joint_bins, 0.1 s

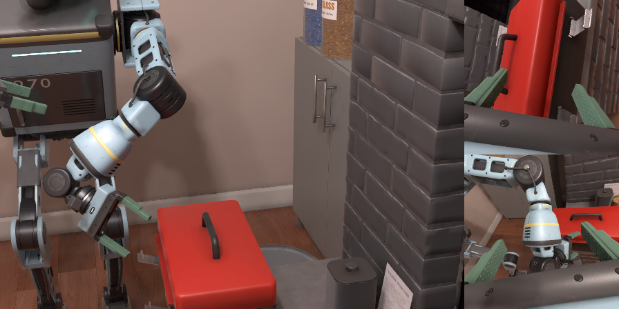R joints 101 22 -38 88 -67 87 -45, 528 -22 521, -30 85 -42, 95 31 -4, 110. L joints 116 5 -124 84 -134 106 72, 568 163 197, 49 73 -48, -5 -52 -85, 96. Torso joints 244. Camera 1935 105 949, -90 19 -38, 21 98 -2

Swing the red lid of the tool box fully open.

128 128 128 128 128 128 128 255 126 127 127 123 126 126 128 223 128
